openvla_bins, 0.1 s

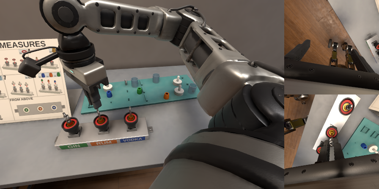R -131 20 343, 0 76 65, -75 -43 50, 12. L -473 74 77, 0 76 65, 68 -48 56, 110. Base. Head -47 41. Camera 1284, 0 -76 -65

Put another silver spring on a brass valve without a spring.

128 130 130 128 128 128 23 128 128 128 128 128 128 255 128 128 128 128 128
